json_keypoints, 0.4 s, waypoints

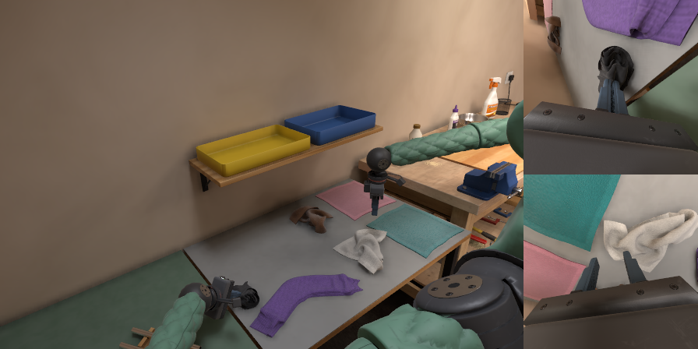R 660 -300 133, 0 0 -100, -64 77 0, 44. L 693 320 45, 30 -73 -62, -23 58 -78, 3. Camera -50 678 856, 75 -49 -43, -57 -82 -6
{"right": {"points": [660.4, -300.6, 252.6, 680.8, -324.8, 132.5, 639.6, -275.6, 132.7]}, "left": {"points": [657.7, 407.0, 119.7, 690.6, 326.4, 36.4, 695.8, 313.3, 54.2]}}

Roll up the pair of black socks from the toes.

{"right": {"points": [659.3, -300.7, 253.7, 679.9, -324.7, 133.6, 638.7, -275.6, 133.8]}, "left": {"points": [646.8, 426.3, 106.6, 680.8, 342.3, 27.3, 685.3, 331.3, 43.3]}}
